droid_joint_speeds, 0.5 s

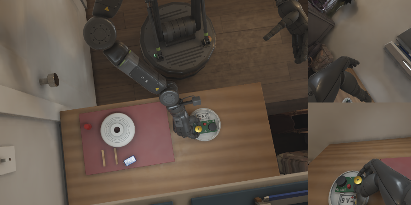R joints 59 40 -91 74 16 -23 124, 611 -185 849, 28 60 -75, 90 -44 -1, 15, tips 16 25 124, 15 65 126, 7 45 63, -10 43 56, -22 42 51. L joints 11 17 -27 137 -13 -58 118, 456 72 1161, 65 -76 -5, -76 -65 4, 96, tips 15 12 123, 21 -106 124, 4 -106 125, -13 -107 122, -28 -104 102. Torso joints 383. Base. Camera 576 -360 1826, -12 4 -99, 30 95 0

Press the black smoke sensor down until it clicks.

[0.11, 0.04, -0.07, 0.12, 0.12, -0.13, -0.08, 0.74, -0.001, -0.011, 0.000, 0.000, 0.020, 0.000, 0.000, -0.002, 0.012, 0.001, -0.003, 0.012, 0.001, -0.005, 0.007, 0.00, 0.00, 0.00, 0.00, 0.00, 0.00, 0.00, 0.00, 0.000, 0.000, 0.000, 0.000, 0.000, 0.000, 0.000, 0.000, 0.000, 0.000, 0.000, 0.000, 0.000, 0.000, 0.000, 0.000, 0.000, 0.000, 0.000]
